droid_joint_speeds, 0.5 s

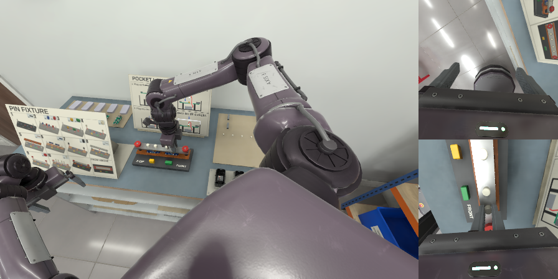R joints 94 49 -114 93 -68 1 100, 495 -275 92, 0 0 -100, 55 -84 0, 12. L joints 40 -8 2 62 -34 -104 37, 621 128 106, 0 0 -100, 0 -100 0, 110. Torso joints 776. Base. Head -49 52. Camera 106 -59 680, 40 -47 -79, -76 -65 0

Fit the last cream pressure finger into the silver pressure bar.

[-0.01, -0.02, 0.00, -0.02, -0.01, 0.00, 0.00, 0.76, 0.00, 0.00, 0.00, 0.00, 0.00, 0.00, 0.00, 0.00, 0.000, 0.000, 0.000, 0.000, 0.00, 0.00]
